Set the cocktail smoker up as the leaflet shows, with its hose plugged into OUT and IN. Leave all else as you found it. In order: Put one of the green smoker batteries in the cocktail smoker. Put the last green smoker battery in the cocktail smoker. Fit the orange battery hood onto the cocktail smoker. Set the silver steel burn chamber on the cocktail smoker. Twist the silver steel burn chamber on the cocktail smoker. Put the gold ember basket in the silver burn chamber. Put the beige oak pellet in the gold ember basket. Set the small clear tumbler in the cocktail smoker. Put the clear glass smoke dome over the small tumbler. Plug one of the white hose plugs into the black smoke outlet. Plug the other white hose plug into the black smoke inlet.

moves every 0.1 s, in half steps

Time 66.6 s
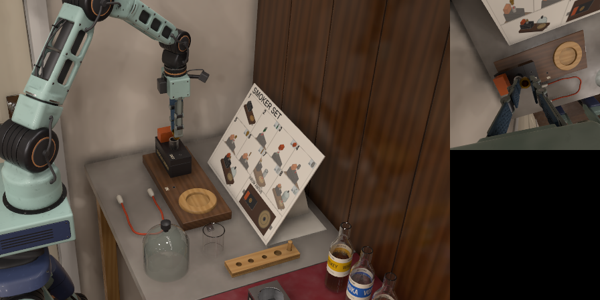C534 R472768678500600499535499406026e426646622

R474510532502484501500
R493504510
hold
hold
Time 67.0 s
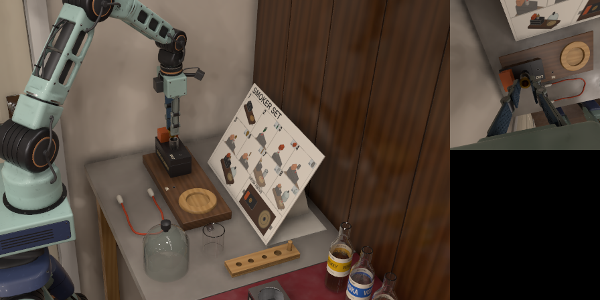C534 R470769681500600500540500408026e426647624

R504502501
R507504502501500502500
R506508500
R502512499
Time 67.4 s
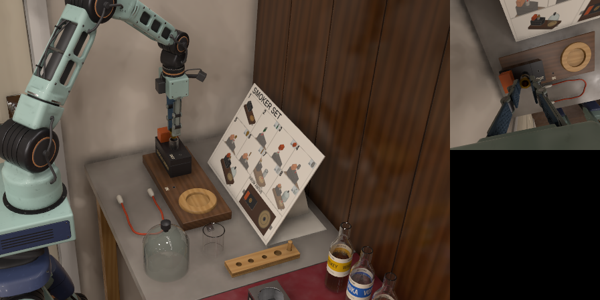C534 R471770681499600500540501408026e427648624

R500524500
R500532500
R500528500
R500516500
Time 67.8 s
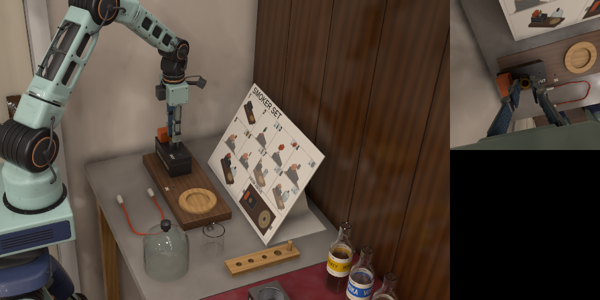C534 R471775681499600500540501408026e429650626

hold
hold
R500504500498500501512
hold
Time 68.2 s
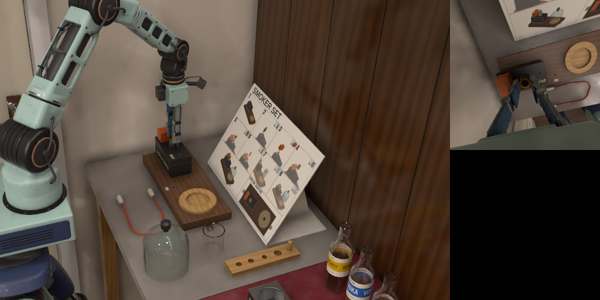C534 R470776681499600500540500408030e429651626

hold
hold
R500496500
R500484500
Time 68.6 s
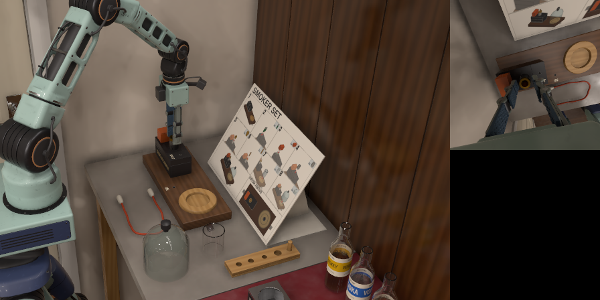C534 R470776681499600500540500408038e429651627

R503472497500500500492
R524466475
R547468452
R564480432
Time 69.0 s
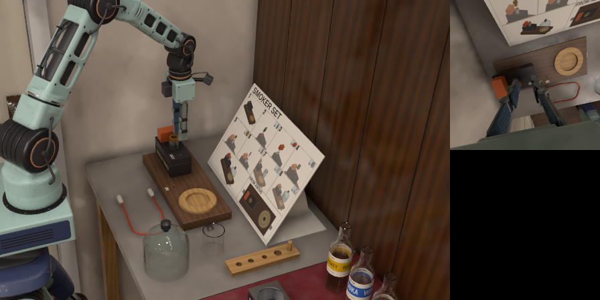C534 R477769674499600500540500408030e429647622

R574494421
R575502419
R579506418
R579508418
